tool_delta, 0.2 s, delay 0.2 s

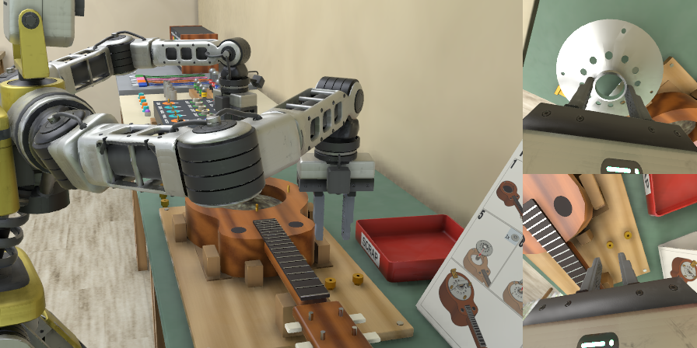R 111 387 897, 0 100 0, 100 0 4, 30. L -60 384 1406, 0 100 -1, 61 -1 -79, 56. Base. Camera 485, 0 31 95, 100 0 0

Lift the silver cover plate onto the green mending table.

R500500500500500500500 L535443555500500489490 B500500500
